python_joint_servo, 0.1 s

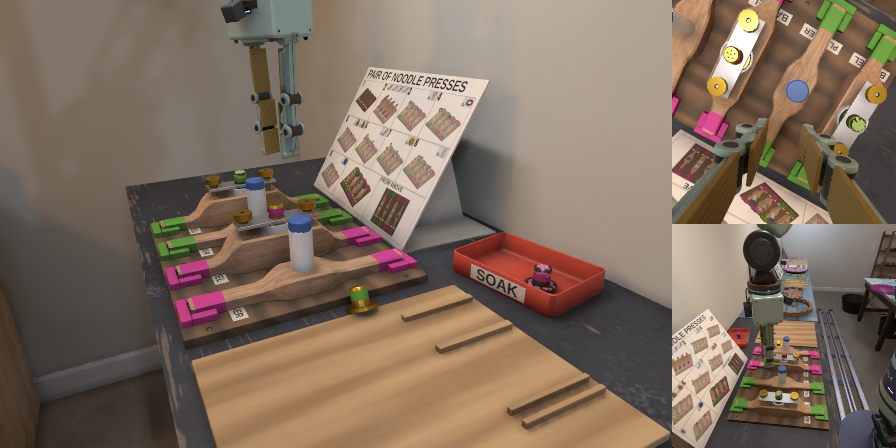R joints -8 31 122 -2 27 169, 650 80 160, 1 -1 -100, -36 93 -2, 40. Torso joints 146. Camera 398 -697 329, 38 85 -37, 90 -42 -3
arm.servo_j([-0.136, 0.534, 2.135, -0.032, 0.469, 2.942])
arm.gripper.move(0.040)
torso.move(0.146)

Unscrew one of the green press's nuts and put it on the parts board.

arm.servo_j([-0.204, 0.551, 2.118, 0.003, 0.472, 2.918])
